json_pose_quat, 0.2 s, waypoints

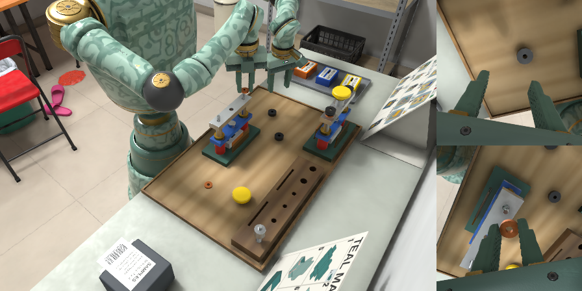R 397 35 202, 1 -1 -100, 73 69 0, 22. L 418 205 115, 0 0 -100, -50 -87 0, 50. Base. Camera 870 -676 822, -45 54 -71, 79 61 -4
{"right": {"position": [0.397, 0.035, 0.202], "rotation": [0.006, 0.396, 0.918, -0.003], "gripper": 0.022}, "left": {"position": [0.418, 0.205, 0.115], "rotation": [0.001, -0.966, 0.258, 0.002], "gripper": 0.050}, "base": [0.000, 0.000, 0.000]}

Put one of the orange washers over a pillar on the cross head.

{"right": {"position": [0.380, 0.051, 0.202], "rotation": [0.000, 0.421, 0.907, 0.001], "gripper": 0.000}}
